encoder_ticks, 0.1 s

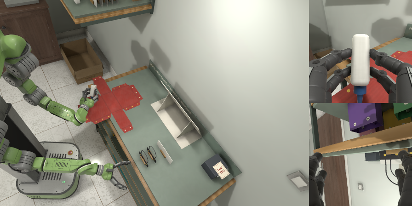R joints 1 -18 32 75 2 -25 -75, 644 -218 844, 93 -5 -37, 8 99 8, 126, tips 18 -74 147, 18 74 147, -18 74 147, -18 -74 147. L joints -22 -35 42 81 -37 -127 -131, 369 343 909, 18 98 -12, 98 -18 0, 25, tips 18 20 146, 18 -21 146, -18 -20 145, -18 21 146. Torso joints 706. Base. Camera 621 -559 2108, 13 57 -81, 99 -2 15
2064,1848,2411,2903,2073,1767,1199,126,18,-74,147,18,74,147,-18,74,147,-18,-74,147,1794,1650,2521,2966,1622,608,559,25,18,20,146,18,-21,146,-18,-20,145,-18,21,146,706,0,0,2048

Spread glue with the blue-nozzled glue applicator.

2065,1848,2411,2903,2075,1767,1198,126,18,-74,147,18,74,147,-18,74,147,-18,-74,147,1673,1672,2511,2956,1719,473,660,10,18,7,141,18,-2,139,-18,-2,139,-18,2,139,706,0,0,2048
